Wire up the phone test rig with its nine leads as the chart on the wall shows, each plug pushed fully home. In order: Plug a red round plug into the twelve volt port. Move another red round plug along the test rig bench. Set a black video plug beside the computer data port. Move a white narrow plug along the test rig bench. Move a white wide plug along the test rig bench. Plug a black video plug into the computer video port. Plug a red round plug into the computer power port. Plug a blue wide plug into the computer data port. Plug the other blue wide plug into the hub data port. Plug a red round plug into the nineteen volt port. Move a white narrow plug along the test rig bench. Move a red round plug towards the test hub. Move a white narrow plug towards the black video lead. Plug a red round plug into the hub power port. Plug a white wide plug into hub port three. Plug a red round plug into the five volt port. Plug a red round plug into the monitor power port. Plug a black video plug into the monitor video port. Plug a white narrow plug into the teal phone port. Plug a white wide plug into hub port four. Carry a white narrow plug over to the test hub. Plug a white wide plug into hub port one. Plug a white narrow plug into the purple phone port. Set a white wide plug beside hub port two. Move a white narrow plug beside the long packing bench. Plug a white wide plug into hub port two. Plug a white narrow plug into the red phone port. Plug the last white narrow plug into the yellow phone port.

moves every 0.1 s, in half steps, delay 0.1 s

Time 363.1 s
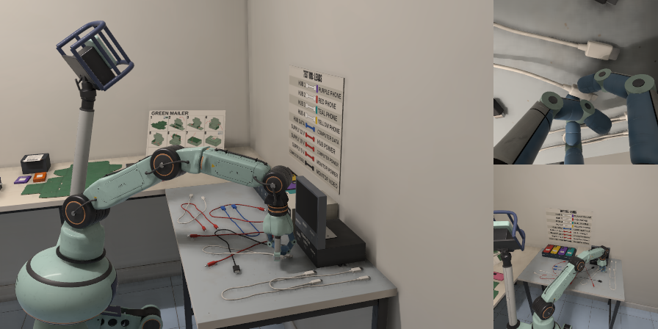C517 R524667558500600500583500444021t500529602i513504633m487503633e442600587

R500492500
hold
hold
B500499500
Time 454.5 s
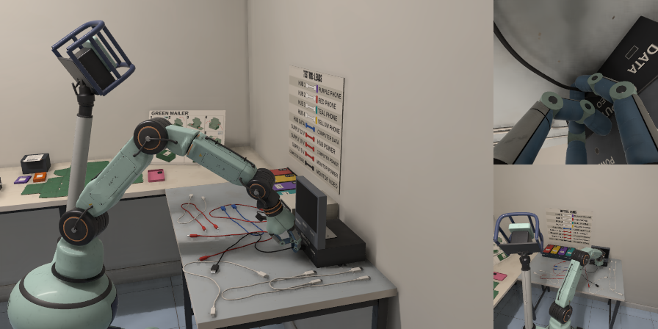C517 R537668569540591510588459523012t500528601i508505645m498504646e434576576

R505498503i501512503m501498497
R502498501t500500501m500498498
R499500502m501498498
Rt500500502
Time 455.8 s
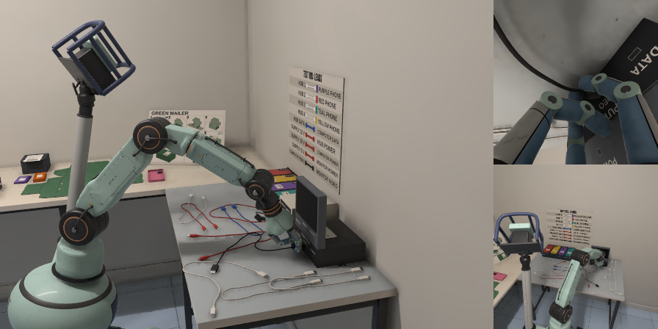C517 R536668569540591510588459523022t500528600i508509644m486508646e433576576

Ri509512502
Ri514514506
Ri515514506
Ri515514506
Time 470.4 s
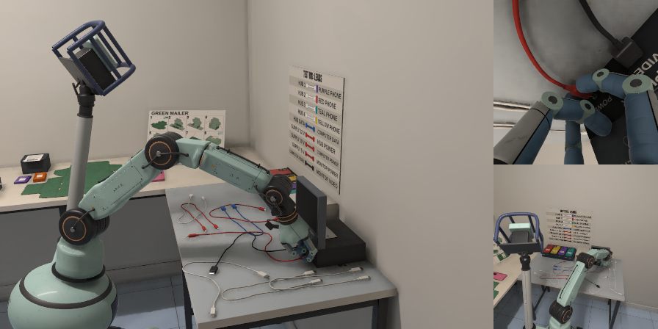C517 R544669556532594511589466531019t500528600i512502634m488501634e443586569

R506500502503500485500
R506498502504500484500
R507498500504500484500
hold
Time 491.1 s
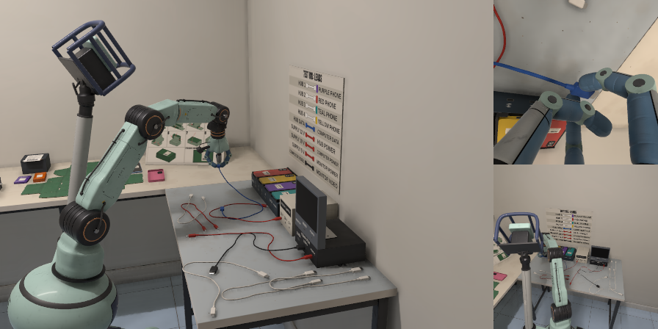C517 R472637694499597525492475596022t500528600i514505635m486504636e416571614

R514450402499530502500
R515458400497530500500
R517464401497530500500
R519470398499532502500
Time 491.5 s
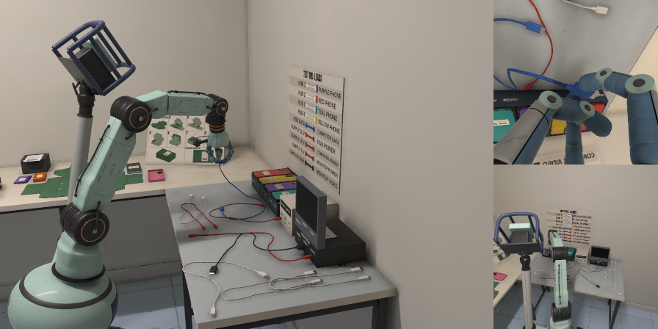C517 R476627672504597525514475596022t500528600i514504635m486504636e409563599

R521478395499532502500
R525488397497532500500
R528496399497534500500
R531506399497534500500
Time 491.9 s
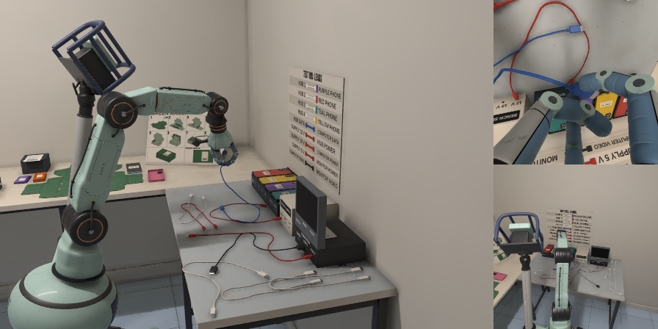C517 R481624650509597523537475589022t500528600i514505635m486504636e402558590

R532516397498534499500
R534528401498534499500
R535536407497532500500
R541542409497532500500
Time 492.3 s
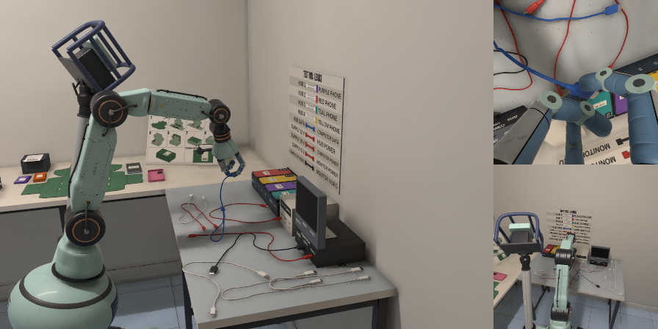C517 R488630628514597520558475577022t500528600i514505635m486504636e399557586

R544544411498534499500
R546546415498532499500
R551546416497532500500
R557544418497532500500
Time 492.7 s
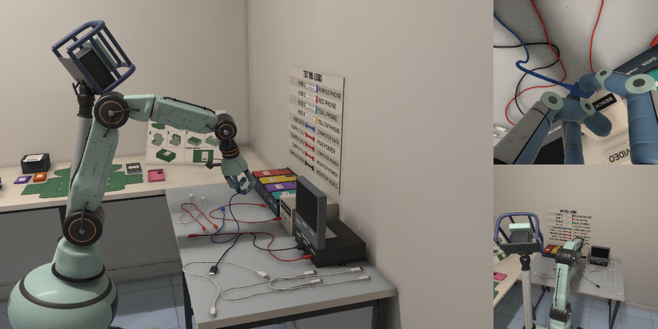C517 R498639609518597516576476561022t500528600i514505635m486504636e404558585

R559542422498530499500
R563542422498528499500
R569542421498528499500
R568540426498526499500
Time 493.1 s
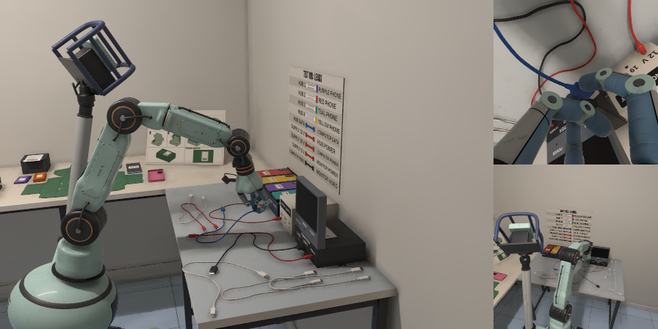C517 R512648591521597511587476543022t500528600i514505635m486504636e416564584

R569540429498524499500
R568540429498524499500
R566538432498520499500
R550530447498514499500
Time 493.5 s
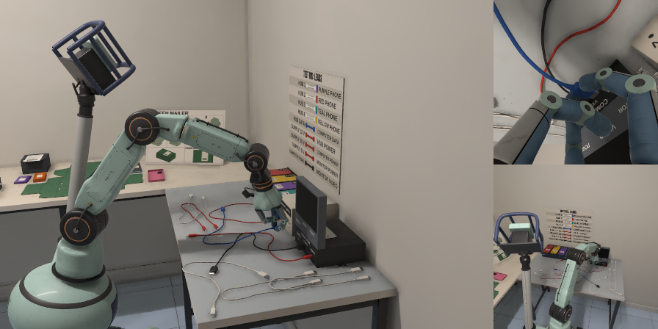C517 R526657575522597507593477528022t500528600i514505635m486504636e429572579

R534520466500510497500
R516508484
R505504496
hold
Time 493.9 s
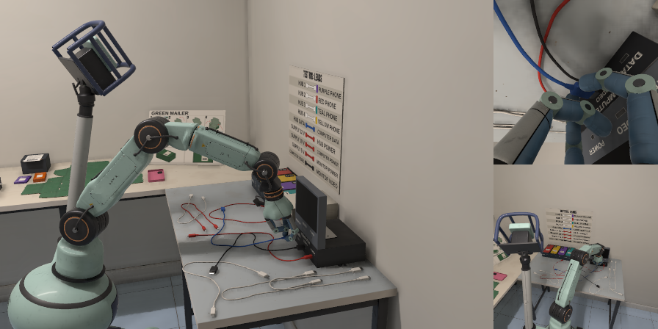C517 R531659571524597506594476523022t500528600i514505635m486504636e433576578

hold
hold
R500498500
hold
hold
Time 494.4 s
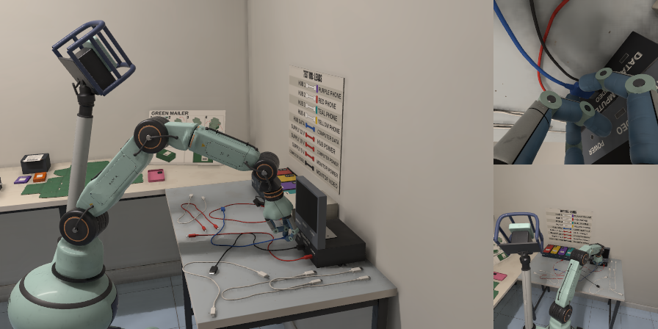C517 R531659571524597506594476523022t500528600i514505635m486504636e433575578

hold
R499506509
R498512520500498500500
R497518535500496497500
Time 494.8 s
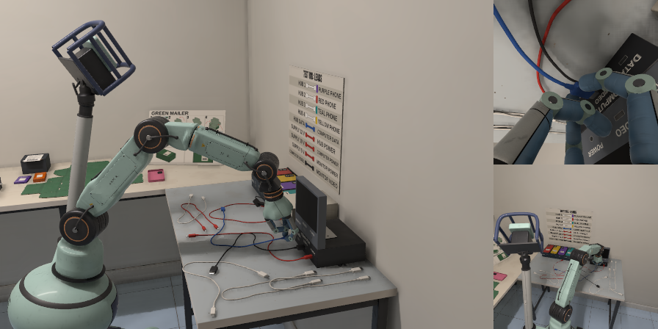C517 R531660573524597506594475524022t500528600i514505635m486504636e433575578

R495524545499494494500
R496526546499494494500
R501528540499494494500
R506526526499494494500
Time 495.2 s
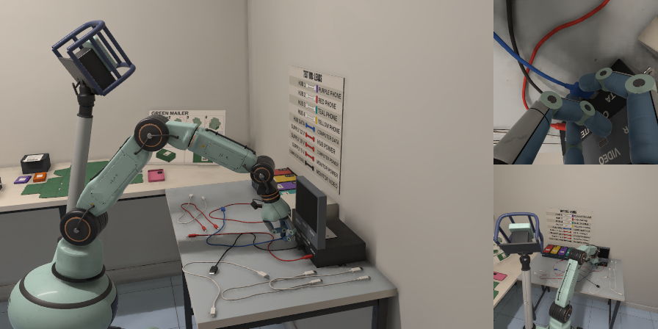C517 R530666582527596506592472528022t500528600i514505635m486504636e433575582

R509520511
hold
R502504501
hold
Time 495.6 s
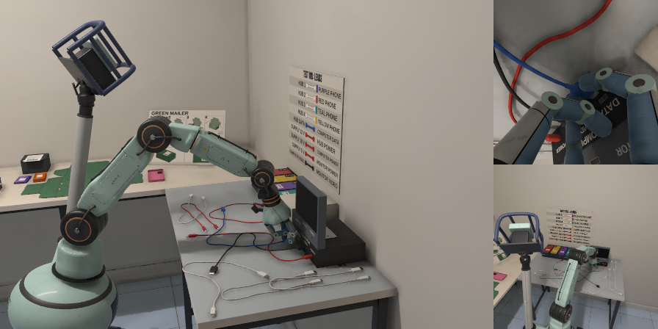C517 R531669584528596506591471530022t500528600i514505635m486504636e434576582

hold
R508498499504500498500
R516498499
R516500502502498497500t500500501
R512500504501498498500
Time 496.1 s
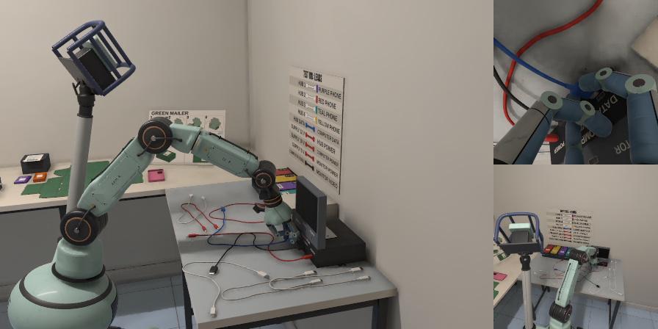C517 R533669584529595508591470529022t500528600i514505635m486504636e435577582

R510500503t500500502
R510500503501500498500
R509500501501500491500
R506500502504502484500
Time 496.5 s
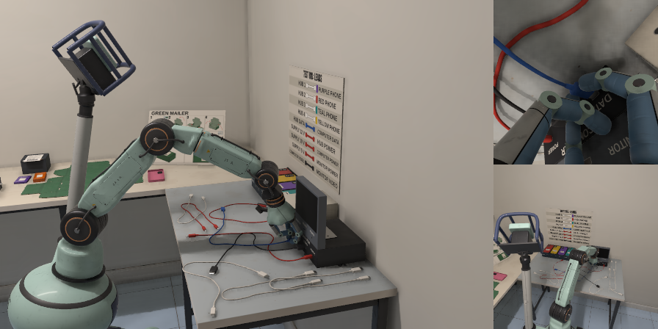C517 R536669584532594509589467530022t500528602i514504635m486503635e435578582

R503500502505500479500
R504500501504500481500
R503498500504500488500
hold
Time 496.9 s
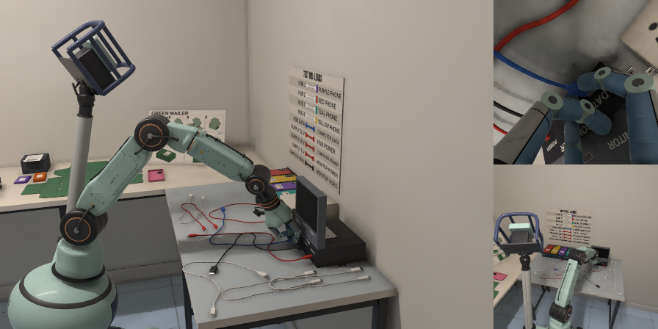C517 R537669585544589512585455528022t500528602i514503635m486502635e432575581

hold
hold
R492500497
R484500496500500497500
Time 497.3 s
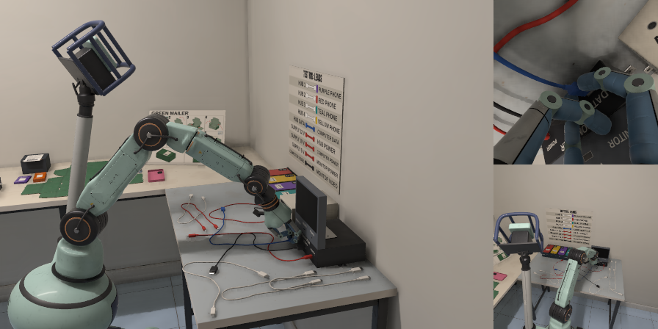C517 R536669585544589513584454528022t500528602i514504635m486502636e431574581

R484502496498502496500
R490504497498502496500
R494504501498500496500
hold
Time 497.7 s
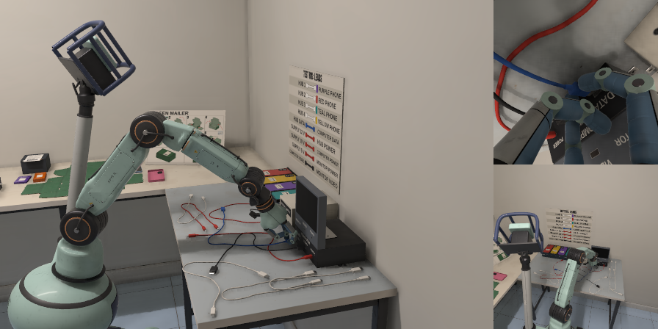C517 R534669584547587511583452528022t500528602i514504635m486502636e429572582

R500500500
hold
hold
R504500498498498503500
R510502497497496505500
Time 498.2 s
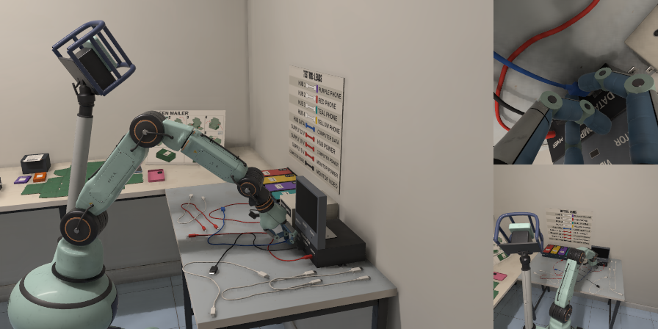C517 R534669584547588511583452529022t500528602i514504635m486502636e429572582

R512502501498496503500
R510500503
R510500503
R510500503
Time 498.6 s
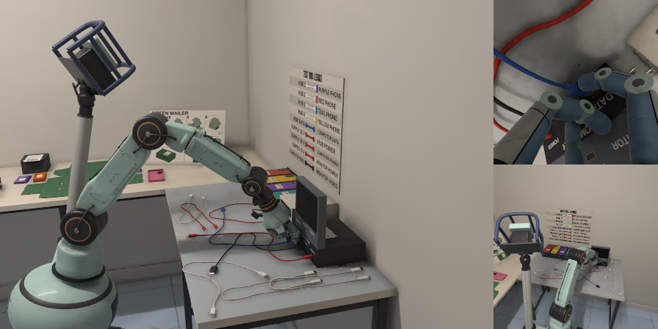C517 R536669584545589510583454531022t500528602i514504635m486502636e431574582

R510500503
R509500501
R509498501
hold
